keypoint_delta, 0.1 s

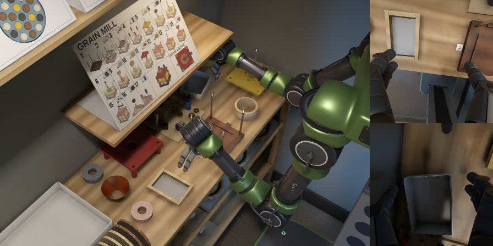R 97 1368 1484, -2 95 32, 93 13 -35, 118, tips 0 -68 146, 12 67 146, -12 67 146. L 48 1286 971, -17 98 11, 54 0 84, 118, tips 0 68 146, 12 -67 146, -12 -67 146. Base. Camera 1427, 1 76 65, 100 -1 0

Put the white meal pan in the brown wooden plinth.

R488502474491497501501503502t500500500i500500500m500500500 L500500500t500500500i500501500m500501500 B500500500
